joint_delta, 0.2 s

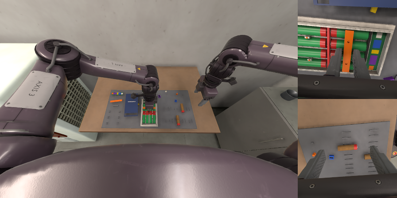R joints 119 60 -123 116 -77 9 53, 426 -281 157, 0 0 -100, -100 1 0, 80. L joints 93 9 -114 93 -66 2 84, 425 -5 41, -1 0 -100, 100 -1 -1, 19. Torso joints 812. Base. Head 0 58. Camera 125 -2 628, 53 0 -85, 0 -100 0

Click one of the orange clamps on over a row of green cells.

L502501502502498501501509 B500500500
